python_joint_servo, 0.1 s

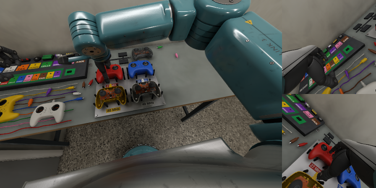R joints 113 0 -95 92 66 -86 93, 522 80 78, -10 0 -100, 100 1 -10, 55, tips 15 -1 124, 14 93 125, 6 43 74. L joints 114 82 -85 116 76 -72 36, 526 390 143, 0 0 -100, -100 0 0, 28, tips 16 -17 107, 16 -77 108, 6 -43 74. Torso joints 166. Base. Camera 196 -13 401, 50 -10 -86, -19 -98 0
right.servo_j([1.973, 0.008, -1.650, 1.601, 1.154, -1.500, 1.617])
right.gripper.move(0.055)
right.move_thumb(0.015, -0.001, 0.124)
right.move_index(0.014, 0.093, 0.125)
right.move_middle(0.006, 0.043, 0.074)
left.servo_j([1.997, 1.430, -1.485, 2.021, 1.324, -1.249, 0.631])
left.gripper.move(0.028)
left.move_thumb(0.016, -0.017, 0.107)
left.move_index(0.016, -0.077, 0.108)
left.move_middle(0.006, -0.043, 0.074)
torso.move(0.166)
base.move(0.000, 0.000, 0.000)

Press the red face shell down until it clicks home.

right.servo_j([1.957, 0.007, -1.654, 1.578, 1.178, -1.495, 1.592])
right.gripper.move(0.056)
right.move_index(0.016, 0.096, 0.125)
left.servo_j([1.998, 1.426, -1.484, 2.014, 1.326, -1.251, 0.628])
left.move_thumb(0.016, -0.017, 0.106)
torso.move(0.165)
